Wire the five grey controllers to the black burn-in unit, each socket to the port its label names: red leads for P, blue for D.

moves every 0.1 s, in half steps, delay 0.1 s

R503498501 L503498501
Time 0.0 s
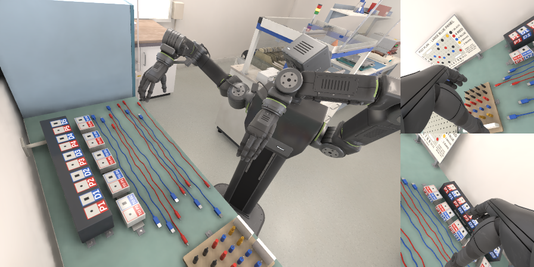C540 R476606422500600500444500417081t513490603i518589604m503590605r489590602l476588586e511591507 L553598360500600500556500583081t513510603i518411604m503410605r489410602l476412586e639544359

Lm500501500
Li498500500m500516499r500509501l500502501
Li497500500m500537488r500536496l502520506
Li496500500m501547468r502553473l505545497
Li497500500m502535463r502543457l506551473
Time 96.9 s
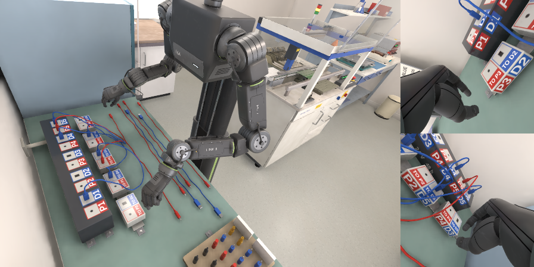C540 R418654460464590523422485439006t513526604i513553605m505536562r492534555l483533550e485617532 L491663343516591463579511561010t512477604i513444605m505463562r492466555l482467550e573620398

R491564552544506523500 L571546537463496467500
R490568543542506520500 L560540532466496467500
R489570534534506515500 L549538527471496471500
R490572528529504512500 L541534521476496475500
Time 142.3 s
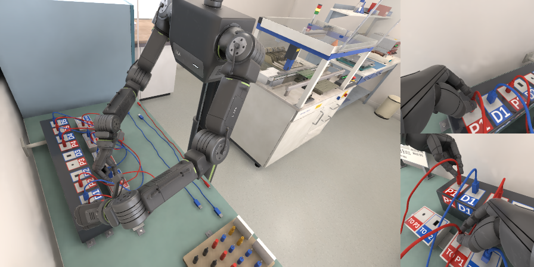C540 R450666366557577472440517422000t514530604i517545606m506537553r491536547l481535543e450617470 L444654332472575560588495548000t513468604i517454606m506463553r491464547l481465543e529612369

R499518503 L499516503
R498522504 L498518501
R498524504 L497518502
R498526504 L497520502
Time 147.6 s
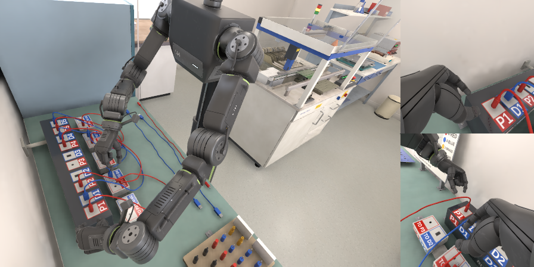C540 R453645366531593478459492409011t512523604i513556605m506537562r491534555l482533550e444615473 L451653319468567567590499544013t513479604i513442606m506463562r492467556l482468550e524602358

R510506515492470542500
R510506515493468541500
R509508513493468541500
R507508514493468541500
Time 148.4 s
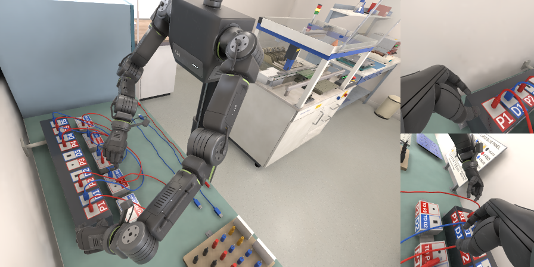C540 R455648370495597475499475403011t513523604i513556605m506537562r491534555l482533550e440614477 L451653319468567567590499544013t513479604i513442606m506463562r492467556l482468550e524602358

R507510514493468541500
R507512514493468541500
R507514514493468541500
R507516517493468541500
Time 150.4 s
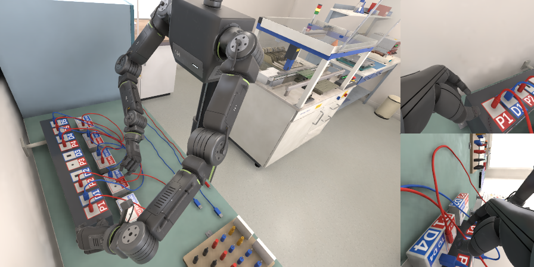C540 R457667376452568444571493430011t513523604i513556605m506537562r491534555l482533550e436613483 L451653319468567567590499544013t513479604i513442606m506463562r492467556l482468550e524602358

hold
R499508503
R501518504
R501528504
R501530504
R499526503
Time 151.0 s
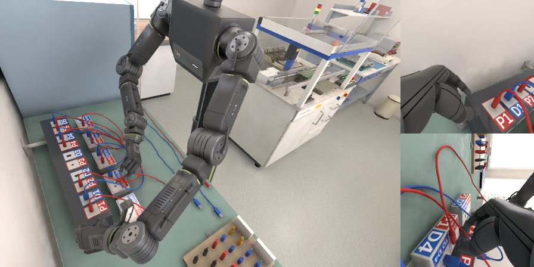C540 R457669377452568444571493430011t513523604i513556605m506537562r491534555l482533550e438614483 L451653319468567567590499544013t513479604i513442606m506463562r492467556l482468550e524602358

R499522503
R499514503
R501508502
hold
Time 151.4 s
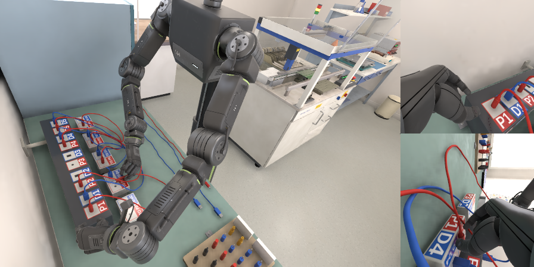C540 R457673377452568444571493430011t513523604i513556605m506537562r491534555l482533550e440615482 L451653319468567567590499544013t513479604i513442606m506463562r492467556l482468550e524602358

hold
hold
R499500503t501504500i500496500
hold
Ri500496500
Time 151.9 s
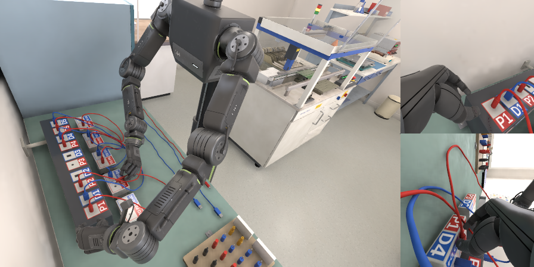C540 R457673377452568444571493430008t511525604i513554605m506537562r491534555l482533550e440615482 L451653319468567567590499544013t513479604i513442606m506463562r492467556l482468550e524602358

Rt501503500i500496500
Rt501503500i501496500
Rt501504500i501496500
Rt501504500i501495500
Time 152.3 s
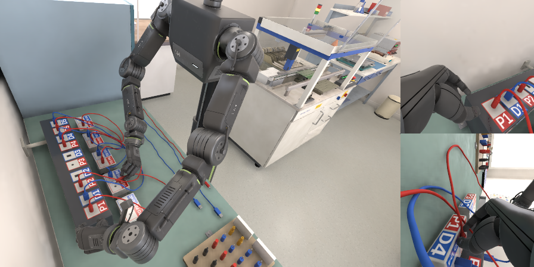C540 R457674377452568444571493430004t512527604i513550606m506537562r491534555l482533550e440615482 L451653319468567567590499544013t513479604i513442606m506463562r492467556l482468550e524602358

Rt501504500i500495500
Rt501501500i500498499
Rt502505498i501494497m500500499r500500499l500500499
Rt502510497i502490496m500500497r500500497l501500498
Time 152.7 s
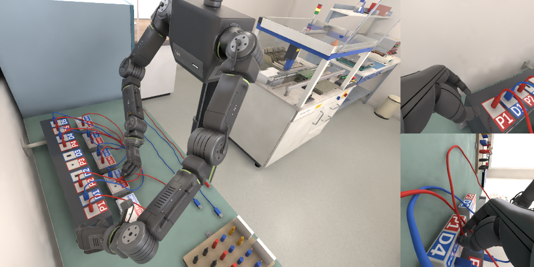C540 R457673377452568444571493430000t512529605i513547606m506537562r491534555l482533550e440615482 L451653319468567567590499544013t513479604i513442606m506463562r492467556l482468550e524602358

Rt502512496i502489496
Rm500500497l501500498
Rt502508498i501493498m500500497r500500498l501500498
Rt501504499i500496499r500500498
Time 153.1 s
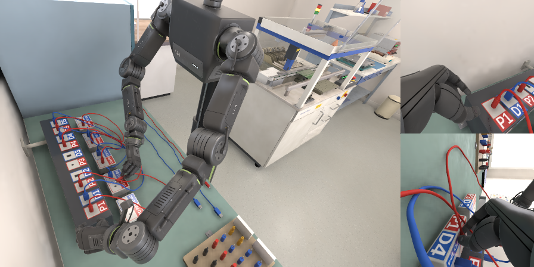C540 R457674377452568444571493430000t512530604i514546605m506537559r491534553l482533548e440615482 L451653319468567567590499544013t513479604i513442606m506463562r492467556l482468550e524602358

Rm500500497r500500498l500500498
Rr500501498
Ri501495498m500500499l500501499
hold
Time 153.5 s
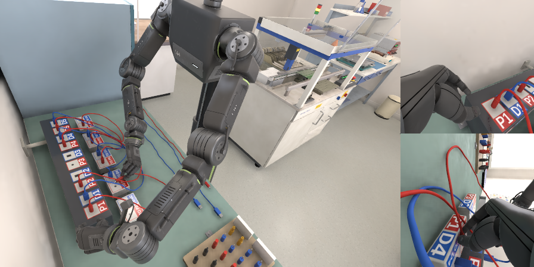C540 R457674377452568444571493430000t512530604i513547606m506537556r492534550l482533546e440615482 L451653319468567567590499544013t513479604i513442606m506463562r492467556l482468550e524602358

R501492502
R501478502501502497500e481488496
R501458502502506492500
R498440501502510484500
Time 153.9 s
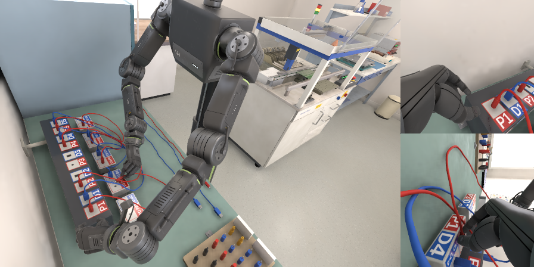C540 R457673377452568445571493430000t512530604i514547605m506537556r492535550l482534545e440615482 L451653319468567567590499544013t513479604i513442606m506463562r492467556l482468550e524602358

R497430499504516478500
R499426498504520471500
R499428496504524466500
R498434494505526461500
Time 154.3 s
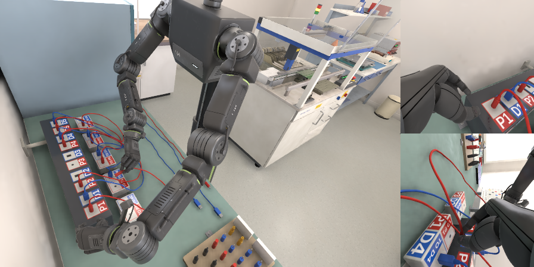C540 R457662376457575450563486424000t512530604i514547605m506537556r492535550l482534545e434611482 L451653319468567567590499544013t513479604i513442606m506463562r492467556l482468550e524602358

R497442492504528459500
R497450492504528456500
R497456492504528456500
R496462493504528456500
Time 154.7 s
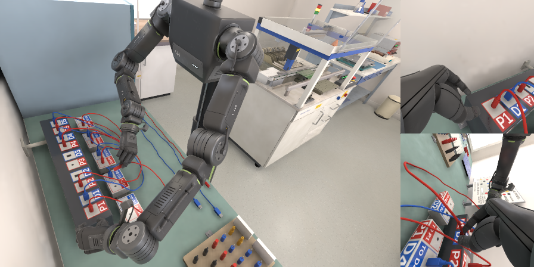C540 R457653375468585458547476415000t512530604i514547605m506537556r492535550l482534545e433610482 L451653319468567567590499544013t513479604i513442606m506463562r492467556l482468550e524602358

R494468492505528458500
R494474492505530458500
R496478491505530458500
R496482491505530458500
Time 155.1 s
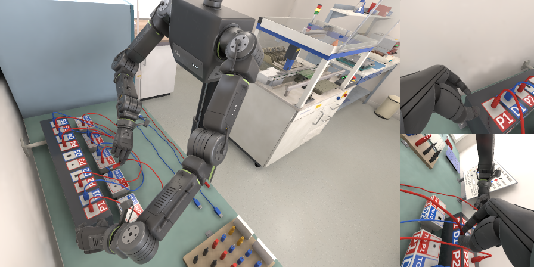C540 R456649374481591464529470409000t512530604i514547605m506537556r492535550l482534545e433611481 L451653319468567567590499544013t513479604i513442606m506463562r492467556l482468550e524602358

R496484491504528456500
R494486492504528456500e509504492
R494490492505528458500
R494492492505528458500
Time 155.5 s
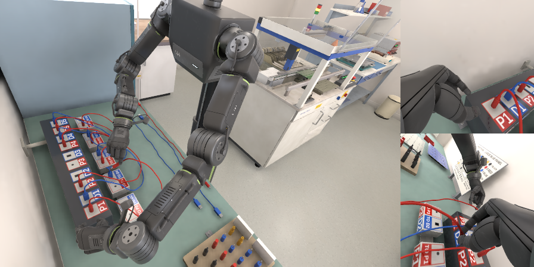C540 R456647372497595469507469405000t512530604i514547605m506537556r492535550l482534545e436612480 L451653319468567567590499544013t513479604i513442606m506463562r492467556l482468550e524602358

R494494492505528458500
R494494492505528458500
R494496492505528458500
R494498492505528458500
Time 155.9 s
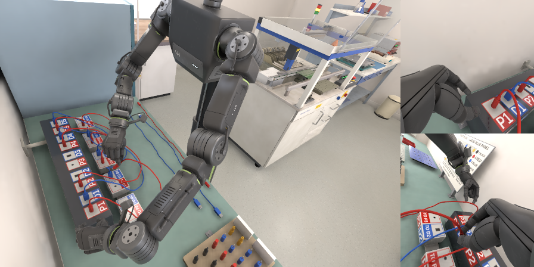C540 R456646370517594471484474405000t512530604i514547605m506537556r492535550l482534545e439614479 L451653319468567567590499544013t513479604i513442606m506463562r492467556l482468550e524602358

R496498491504528456500
R493498490505530458500
R493500490507530457500
R495502489507528457500
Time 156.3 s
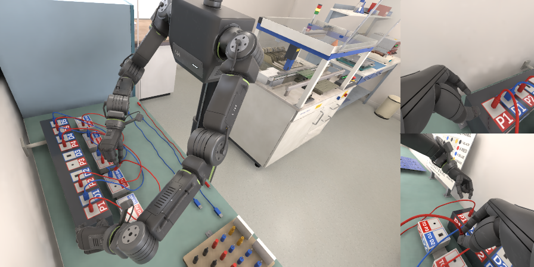C540 R455646368534589470464483408000t512530604i514547605m506537556r492535550l482534545e442616478 L451653319468567567590499544013t513479604i513442606m506463562r492467556l482468550e524602358

R493504490505528458500
R493506490505526461500
R493508490504524463500
R494510492505520468500
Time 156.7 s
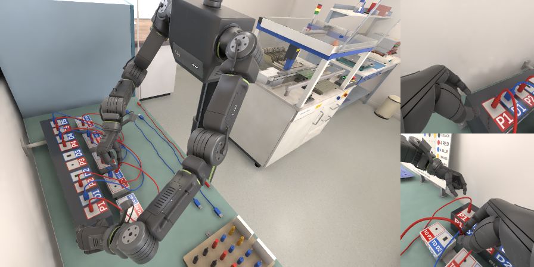C540 R455646366547582467450495414000t512530604i514547605m506537556r492535550l482534545e445617476 L451653319468567567590499544013t513479604i513442606m506463562r492467556l482468550e524602358

R494514492505518475500
R493522493504514481500
R493532493
R492544496500504493500
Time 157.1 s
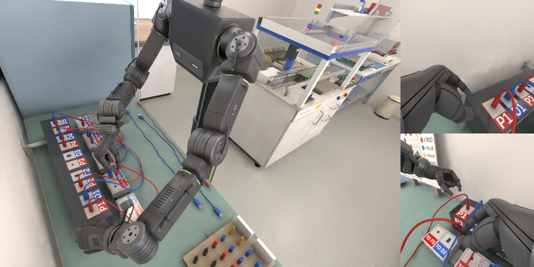C540 R454649364557574464441506420000t512530604i514547605m506537556r492535550l482534545e448617474 L451653319468567567590499544013t513479604i513442606m506463562r492467556l482468550e524602358

R494552499
R494556502
R496552505t501506498
R494544509
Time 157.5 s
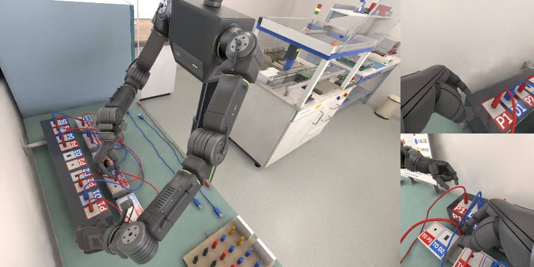C540 R453656363558573464440508420000t512530604i514547605m506537556r492535550l482534545e449618473 L451653319468567567590499544013t513479604i513442606m506463562r492467556l482468550e524602358

R493534512
R490522514t502504499i501494498m500500501
R491512516
R492506513
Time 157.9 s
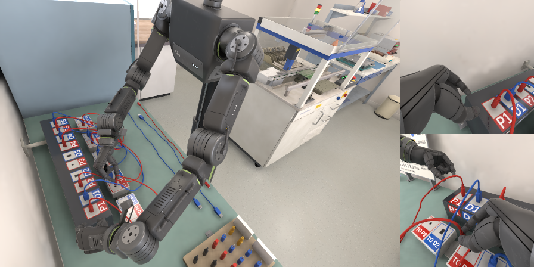C540 R452662364558573463440508420000t512530604i514547605m506537556r492535550l482534545e449618473 L451653319468567567590499544013t513479604i513442606m506463562r492467556l482468550e524602358

R493502512
hold
hold
hold
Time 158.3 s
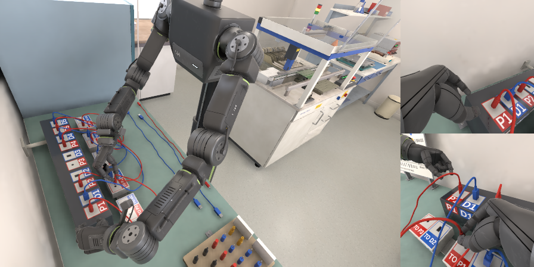C540 R451663366558573463440508420000t512530604i514546605m506537556r492535550l482534545e448618475 L451653319468567567590499544013t513479604i513442606m506463562r492467556l482468550e524602358

hold
R499502503496500493500
R496504505491500487500
R496506505490500485500
R496504505
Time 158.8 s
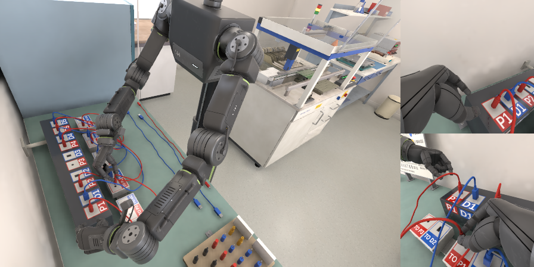C540 R451663366560571462440508420000t512530604i514546605m506537556r492535550l482534545e448618475 L451653319468567567590499544013t513479604i513442606m506463562r492467556l482468550e524602358

R498504504e490494499
R499506503
R499506503
R499508503
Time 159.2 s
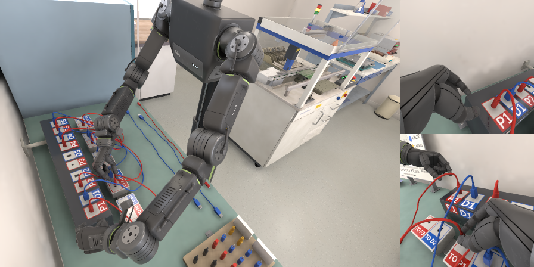C540 R450664366563567460441508420000t512530604i514546605m506537556r492535550l482534545e447617475 L451653319468567567590499544013t513479604i513442606m506463562r492467556l482468550e524602358

R501510504
R502510503
R502508503
hold
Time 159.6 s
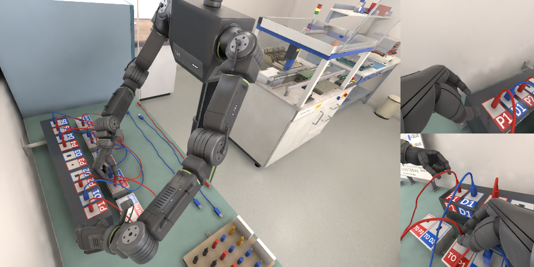C540 R450666366563567460441508420000t513529604i514546605m506537556r492535550l482534545e447617475 L451653319468567567590499544013t513479604i513442606m506463562r492467556l482468550e524602358

Rt500507498i501493498m500500499
Rt500509497i501492497m500500498r500500499l500501499
Rt500510497i501491497r500501498
Rt501511496i501490496m500500498l500500498
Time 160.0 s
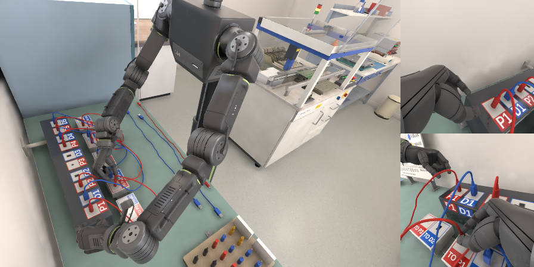C540 R450666366563567460441508420000t513529604i514545605m506537556r492535550l482534545e447617474 L451653319468567567590499544013t513479604i513442606m506463562r492467556l482468550e524602358

Rt501514495i502488495m500501498r500501498l500500498
Rt501515495i502487494
hold
R501504504
R501508504
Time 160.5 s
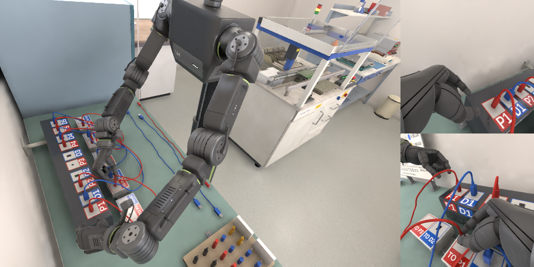C540 R450666366563567460441508420000t512529604i514545605m506538553r492536547l482535543e447617474 L451653319468567567590499544013t513479604i513442606m506463562r492467556l482468550e524602358

R501512504
R502514503
R502514503500500500500
R502516503
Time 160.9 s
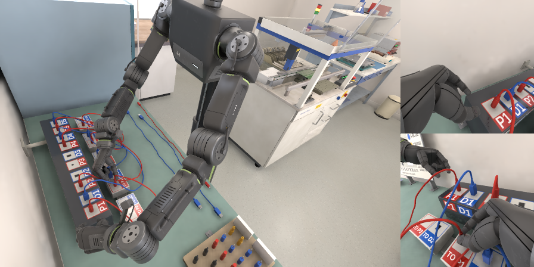C540 R450667366563567460441508420000t513529604i514544604m506538553r492536547l482535543e447617474 L451653319468567567590499544013t513479604i513442606m506463562r492467556l482468550e524602358

R502516503
R502516503
hold
hold
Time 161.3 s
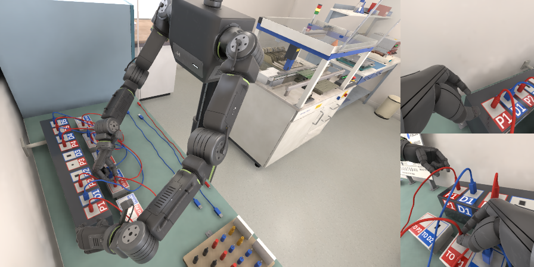C540 R450668366563566460441507420000t514529605i514544604m506538553r492536547l482535543e447617474 L451653319468567567590499544013t513479604i513442606m506463562r492467556l482468550e524602358

hold
hold
R502506503t500514495i502490496l500500501
R499500503t499507498i500498499m500500502r500499503
R499498503t499499500i499507501m500499505r500497505l500499504
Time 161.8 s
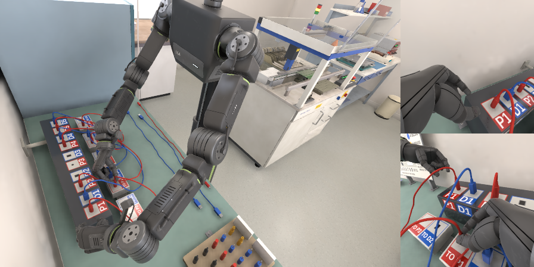C540 R450668366563566460441507420000t514529605i514544604m506538553r492536547l482535543e447617473 L451653319468567567590499544013t513479604i513442606m506463562r492467556l482468550e524602358

Rt498496500i498510501m500499505r500499504l501498506
R499496503t498496500i498510501r500499502
R499492503t498496499i499506500m500500502r500500502 Li500501500
R499484506501500502500i500502500m500500502 L503494505497500499500
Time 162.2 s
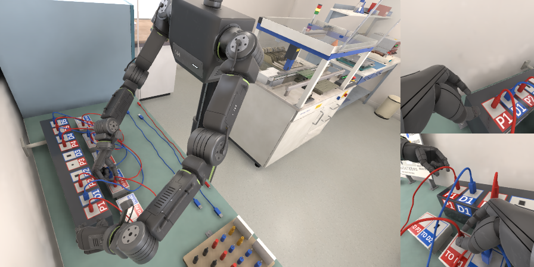C540 R449668366563567460441508420008t513525605i513554605m506537558r492534552l482533549e447617474 L451653319468567567590499544013t513479604i513442606m506463562r492467556l482468550e524602358

R495474511504500507500t500499500r500500502l500500501 L503490505496500498500
R492458517506500513500t500501500i500499500m499500502r500500502 L508486504491498494500
R489444527506502520500 L512482507484498491500
R488432539499502527500m500500502 L521478510477496487500
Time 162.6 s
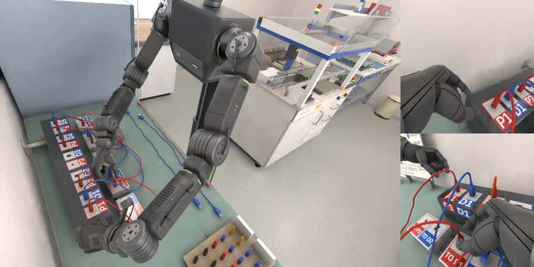C540 R448664367560570462440507420010t512524604i513555605m505537560r492534554l482533550e446617477 L452652319469569565590499544013t513479604i513443606m506463562r492467556l482468550e528604359

R488426554489502534500r500500501 L532478515473494485500
R491428569477502534500 L543478517469492482500
R494434581470504534500 L548482521469492482500
R498444593471506536500 L557488524465492480500
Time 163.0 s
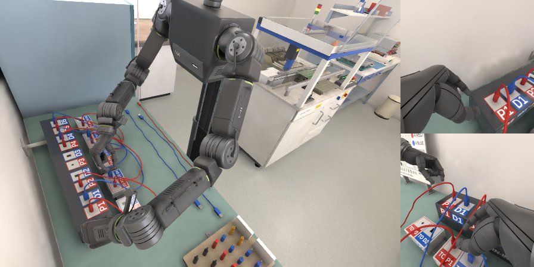C540 R446654373549577458439495421009t512524604i513554605m506537562r492534555l482533550e446619486 L456650319473579555588498547013t513479604i513443606m506463562r492467556l482468550e536608362

R498452605480510538500 L563494530464492478500
R500464618491514540500 L571500534462494475500
R501476627503520541500 L574506539461494474500
R500490633512522540500 L579512543459496472500
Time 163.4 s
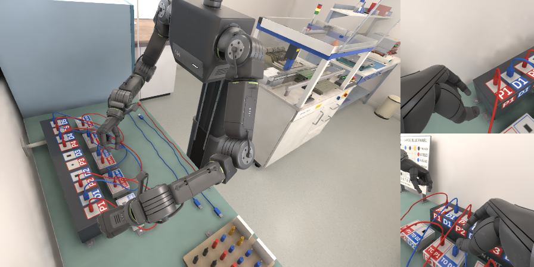C540 R445646390528580446439472426009t512524604i513554605m506537562r492534555l482533550e456622509 L467649323482592535586497552013t513479604i513443606m506463562r492467556l482468550e554612367

R498504636520524540500e581490607 L579518546461496474500
R496516640525524537500 L578524549461496474500
R494526641527524537500 L578528551462496475500
R493534640531524535500 L577532554463498477500
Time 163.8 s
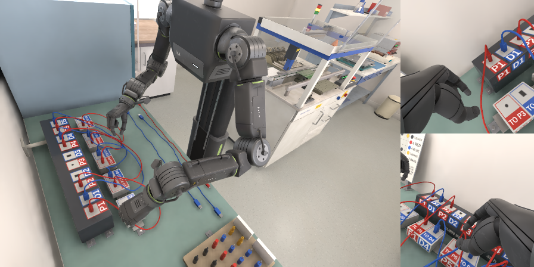C540 R443647411504588453436466431009t512524604i513554605m506537562r492534555l482533550e468620525 L480652329496599513584496555013t513479604i513443606m506463562r492467556l482468550e567612373

R494540639532524534500 L578534556464498476500
R493546637534524533500 L577536557466498477500
R491550636536522531500 L577536557466498477500
R489554635536522529500e576456555 L576536560467498479500
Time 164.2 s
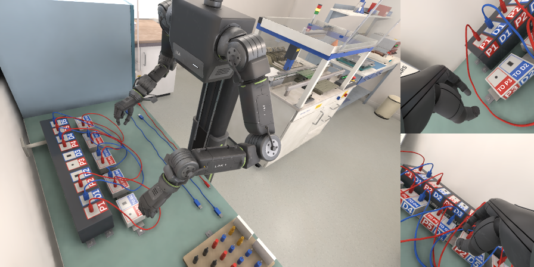C540 R441653433483593468434465434009t512524604i513554605m506537562r492534555l482533550e482614537 L492658337508599494582497557013t513479604i513443606m506463562r492467556l482468550e578613383

R488556633538520528500 L576536560468498478500
R486556630541520525500 L575538561468498478500
R485554625544520526500 L575536561468498478500
R484554619546518525500 L572536560468498478500
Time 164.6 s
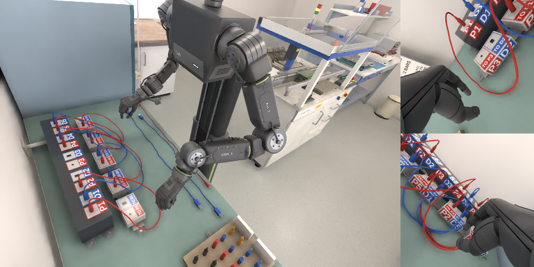C540 R438660451468594486432467435009t512524604i513554605m506537562r492534555l482533550e489609543 L503663345518596479581497558013t513479604i513443606m506463562r492467556l482468550e584613392

R483552615546518522500 L571534559469498480500
R484546605547516519500e527488504 L566532555469498480500
R483540593547516516500 L561528551469498480500
R486534579549516513500 L553524546469498480500
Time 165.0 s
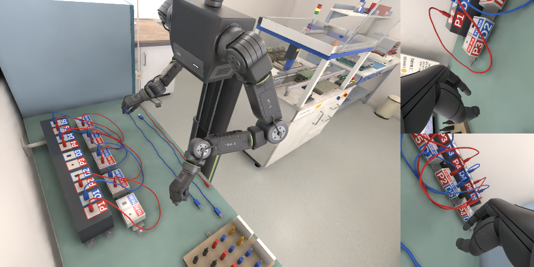C540 R435667470456589511429474435009t512524604i513554605m506537562r492534555l482533550e496605545 L514668353529589464580498559013t513479604i513443606m506463562r492467556l482468550e590612406

R484528566550516510500 L547520541471498481500
R486524555548514506500 L541518535472498480500
R487522545545514503500 L537518530473498482500
R490518538540512502500 L531518525477498484500
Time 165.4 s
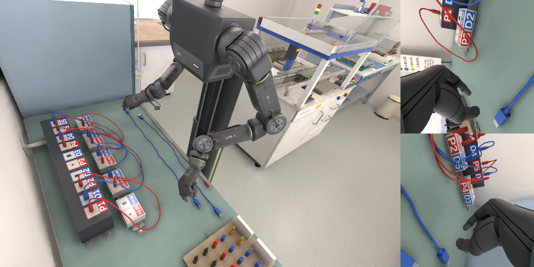C540 R433671482453580537425486435009t512524604i513554605m506537562r492534555l482533550e498606543 L522671360538578451580499560013t513479604i513443606m506463562r492467556l482468550e591611418

R490516531534510504500 L527518523481498486500
R491518526527506504500 L521520517486500490500
R492518517518504502500 L516520513490500492500
R495516511513504501500 L510516508
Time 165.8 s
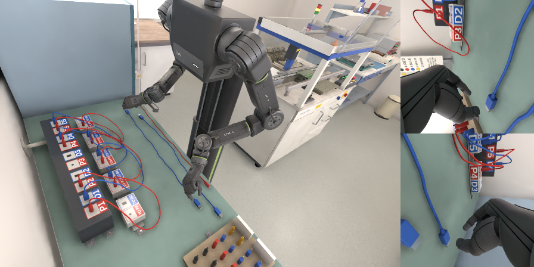C540 R431674489454570554422497438009t512524604i513554605m506537562r492534555l482533550e499609540 L527674363544569443579500561013t513479604i513443606m506463562r492467556l482468550e590610424

hold
hold
R500500500500500500500
L498500501
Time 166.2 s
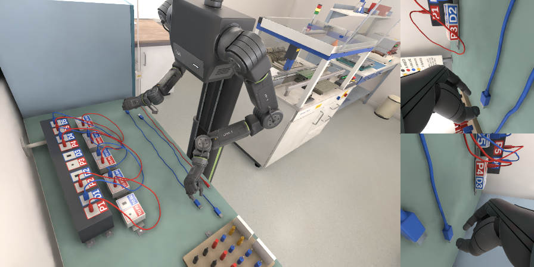C540 R430676490454567559421500439009t512524604i513554605m506537562r492534555l482533550e499611538 L529676364546567441579500561013t513479604i513443606m506463562r492467556l482468550e590610425

hold
R500502500 L500502500
R500512500 L501512497
R501522497 L499522496498498501500
R501530497 L499530496
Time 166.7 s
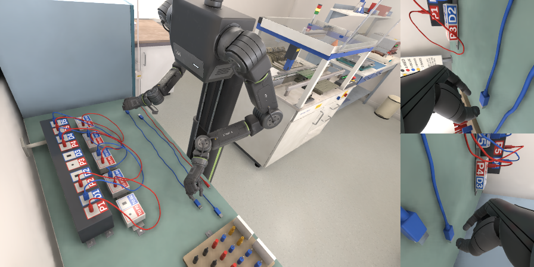C540 R431677490454567559421499439009t512524604i513554605m506537562r492534555l482533550e499610538 L529677364546567441579500561013t513479604i513443606m506463562r492467556l482468550e590610425

R501532497 L501532497
R500528500 L499528498
R500522500 L500522500
R500516500 L499516498
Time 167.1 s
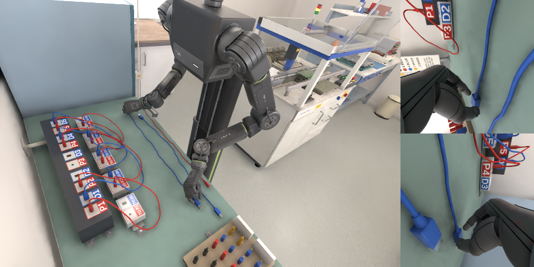C540 R431681490454567559421500439009t512524604i513554605m506537562r492534555l482533550e498612536 L529681364546567441579500562013t513479604i513443606m506463562r492467556l482468550e588612425

L500510500
R500506500
hold
hold
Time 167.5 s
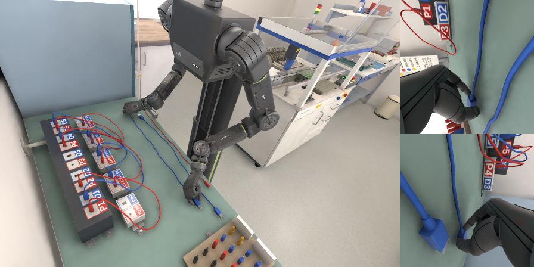C540 R431683490454567559421499439009t512524604i513554605m506537562r492534555l482533550e498613535 L529683364546567441579501562013t513479604i513443606m506463562r492467556l482468550e587613425

hold
Rt500504500i500496500 Lt500495500i500506500
hold
Ri500495500 Lt500495500i500506500
Rt500501500i500497499 Lt500496500i501506500
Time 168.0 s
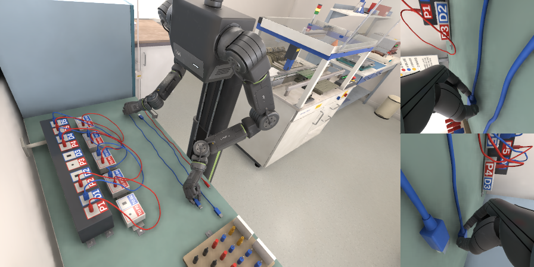C540 R431683490454567559421499439006t512526604i513552606m506537562r492534555l482533550e498613535 L529683364546567441579501562007t513475604i513448606m506463562r492467556l482468550e587613425

Rt501507498i501492497m500500499r500500499l500500499 Lt500498500
Rt502514495i503486494m500500497r500500497l501500498 Lt500494498i501507497r500500499
Rt502516494i503485494 Lt501488496i502512495m500500498r500500498l501500498
Rm500500497l501500498 Lt502483494i503516493m500500497r500500497
